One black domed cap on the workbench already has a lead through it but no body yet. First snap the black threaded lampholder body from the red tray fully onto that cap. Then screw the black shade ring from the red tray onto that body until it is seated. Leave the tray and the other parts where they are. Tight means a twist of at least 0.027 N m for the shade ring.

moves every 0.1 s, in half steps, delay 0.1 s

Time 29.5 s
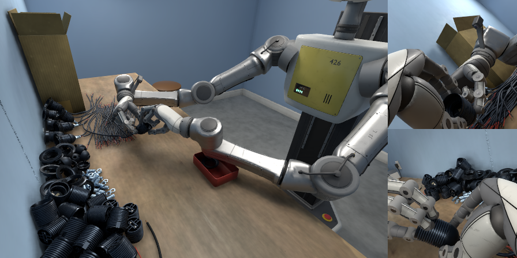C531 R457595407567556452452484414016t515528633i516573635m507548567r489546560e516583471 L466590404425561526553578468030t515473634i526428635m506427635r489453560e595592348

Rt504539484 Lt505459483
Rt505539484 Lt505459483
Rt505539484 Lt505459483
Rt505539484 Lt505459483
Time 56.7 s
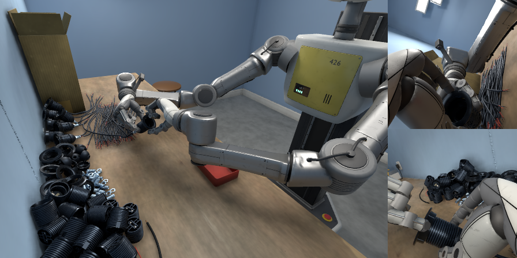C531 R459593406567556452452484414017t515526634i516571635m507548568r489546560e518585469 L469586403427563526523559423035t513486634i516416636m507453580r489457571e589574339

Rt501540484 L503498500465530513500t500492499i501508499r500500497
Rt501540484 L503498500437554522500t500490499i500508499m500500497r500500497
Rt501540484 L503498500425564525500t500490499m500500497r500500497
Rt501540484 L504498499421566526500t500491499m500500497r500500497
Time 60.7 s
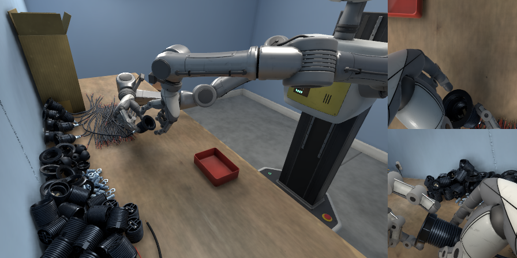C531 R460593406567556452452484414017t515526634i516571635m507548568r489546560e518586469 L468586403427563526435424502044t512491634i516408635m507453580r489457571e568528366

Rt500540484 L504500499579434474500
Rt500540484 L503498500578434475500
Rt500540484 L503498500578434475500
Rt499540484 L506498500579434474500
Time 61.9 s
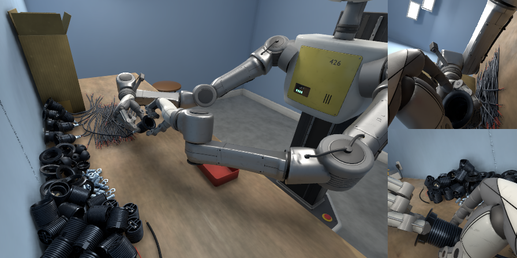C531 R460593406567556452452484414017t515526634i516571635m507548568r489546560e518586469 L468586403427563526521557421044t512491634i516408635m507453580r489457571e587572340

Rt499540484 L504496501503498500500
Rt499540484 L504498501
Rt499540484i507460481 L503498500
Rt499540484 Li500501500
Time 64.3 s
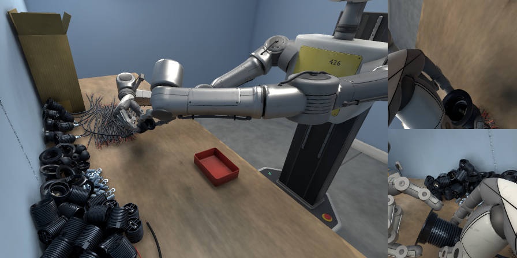C531 R459593406567556452451484414017t515526634i517571635m507548568r489546560e518586469 L468586403427563527433441455033t513484634i516418635m507453569r489455561e569537362

Rt499539484 L503496497421564526500t500492499m500499499
Rt499539484 L503498497421564526500t500493499
Rt499539484 L503496497421566526500t500493499
Rt499539484 L504496499424564526500t500493499
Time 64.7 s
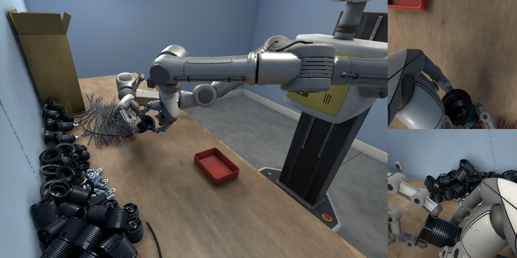C531 R459593406567556452451484414017t515527633i517571635m507548568r489546560e518586469 L467586403427563527444423530033t513484634i516418635m507452568r489453560e568524368

Rt499539484 L504496499424564526500t500493499
Rt499539484 L504496499424564526500t500493499
Rt499539484 L503494500424564526500t500492499
Rt499539484 L503494500424564526500t500492499
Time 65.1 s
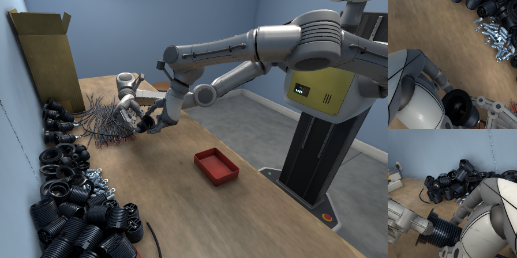C531 R460593406567556452451484414017t515527633i517571635m507548568r489546560e518586469 L467586403427563527489450586033t513484634i517419635m507452568r489453560e569510373

Rt499539484 L503496500424564526500t500492499
Rt499539484 L503496500431558525500t500494499i501506499
Rt499539484 L506496500459534513500t500498500i500501500
Rt499539484 L506496500487510504500t500499500i500499500
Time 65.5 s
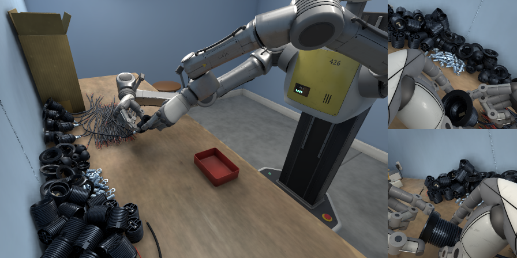C531 R460593406567556452452484414017t515527633i517571635m507548568r489546560e518586469 L467586403428564526531496595034t513485634i517419635m507452568r489453560e570502381

Rt499539484 Lt500501500i500499500
Rt499539484 Li500499500
Rt499539484 Lt500501500i500499500
Rt499539484 Lt500503500i500497500
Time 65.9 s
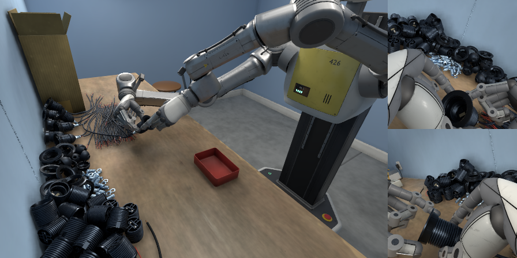C531 R460593406567556452452484414017t515527633i517571635m507548568r489546560e518586469 L467586403427564526531496595037t512487634i516416636m507452568r489453560e570501381

Rt499539484 Lt499506500i500491500m500501504r500502503
Rt499539484 Lm500501506r500503507
Rt499539484 Lt500502500m500500506r500503507
Rt500539484 L503498500507494499500t500499500i500499500m500500507r500501506
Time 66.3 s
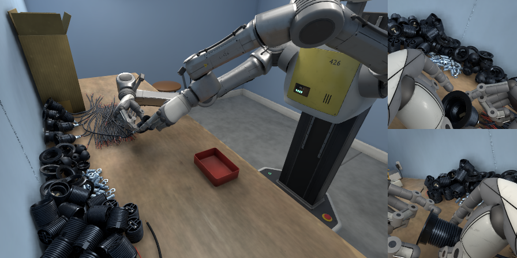C531 R460593406567556452452484414017t515526633i517571635m507548568r489546560e518586469 L467586403427564526531496595046t512492634i516408636m507453573r489456567e570501381

Rt500539484 L503500500534470488500m500500506r500500504
Rt500539484 L503500497563446478500r500500503
Rt500539484 L503500497576434474500m500500502
Rt500539484 L503498497578434472500
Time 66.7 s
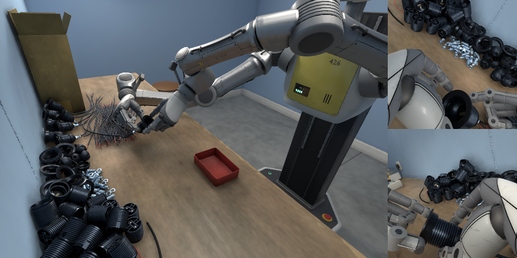C531 R459593406567556452452484414017t515526633i517571635m507548568r489546560e518586469 L467586403427563525495458590044t512491634i516408636m507453579r489457571e569508375

Rt500539484 L503498500579434474500
Rt500539484 L504498499579434474500
Rt500539484 L506500500579434474500
Rt500539484 L506500500579434474500
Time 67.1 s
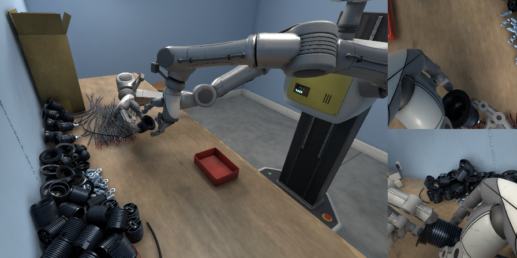C531 R460593406567556452452484414017t515526633i517571635m507548568r489546560e518586469 L467586403427564525448424539044t512491634i516408636m507453580r489457571e568522369

Rt500539484 L504500499579434474500
Rt500539484 L503500500578434475500
Rt500539484 L504500501578434475500
Rt500539484 L506500500579434474500
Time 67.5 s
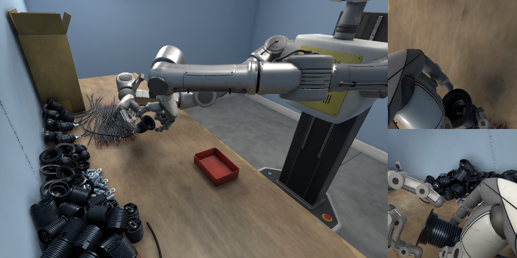C531 R459593406567556452452484414017t515526633i517571635m507548568r489546560e518586469 L467586403427564525432432474044t512491634i516408636m507453580r489457571e568532366

Rt500539484 L504498499579434474500
Rt500539484 L504498499578434475500
Rt500539484 L504498501578434475500
Rt500539484 L504498501578434475500
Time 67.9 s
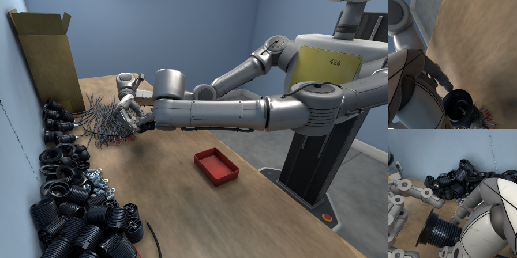C531 R459593406567556452452484414017t515526633i517571635m507548568r489546560e518586469 L467586403427564525451478415044t512491634i516408636m507453580r489457571e572545356

Rt500539484 L506498500578434475500
Rt500539484 L504498499579432474500
Rt500539484 L503496500580432475500
Rt500539484 L503496500572438478500
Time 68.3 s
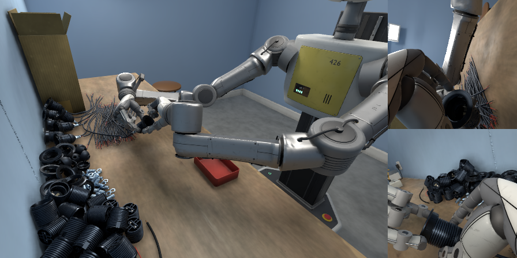C531 R460593406567556452452484414017t515526633i517571635m507548568r489546560e518586469 L467586404428564526507544410044t512491634i516408636m507453580r489457571e584568342

Rt500539484 L506498500542464488500
Rt500539484 L504498501516488498500
Rt500539484
Rt500539484
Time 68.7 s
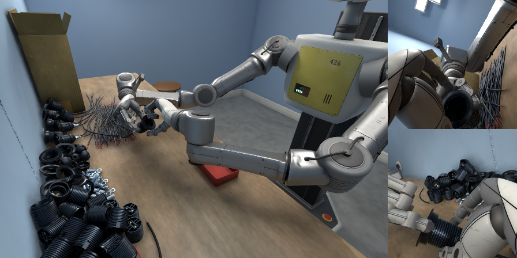C531 R460593406567556452452484414017t515526633i517571635m507548568r489546560e518586469 L467586404427563526524559423044t512491634i516408636m507453580r489457571e588574341

Rt500539484
Rt500539484
Rt500539484
Rt500539484 L504496501
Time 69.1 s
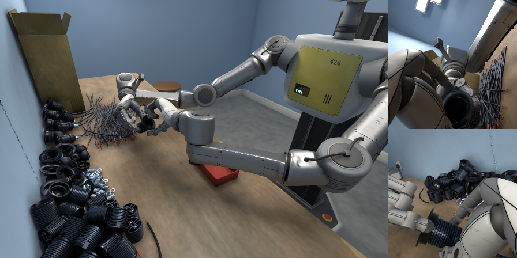C531 R460593406567556452452484414017t515526633i517571635m507548568r489546560e518586469 L467586404427563526523559423044t512491634i516408636m507453580r489457571e588574341

Rt500539484
Rt500539484
Rt500539484
Rt500539484
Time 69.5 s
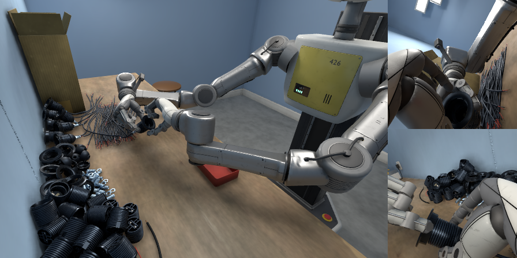C531 R460593406567556452452484414017t515526633i517571635m507548568r489546560e518586469 L468586404427563526523559423044t512491634i516408636m507453580r489457571e588574341

Rt500539484
Rt500539484
Rt500539484
Rt500539484
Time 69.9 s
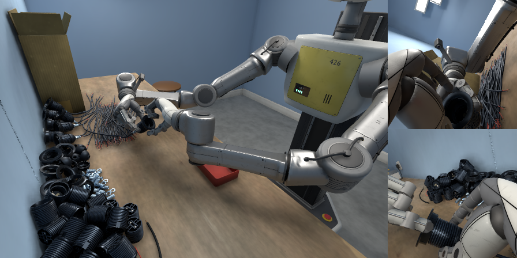C531 R460593406567556452452484414017t515526633i517571635m507548568r489546560e518586469 L468586404427563526523559423044t512491634i516408636m507453580r489457571e588574341

Rt500539484
Rt500539484
Rt500539484 L503498500500498500500i500501500
Rt500539484 L504498501t500495500i500505500m500500499r500500499
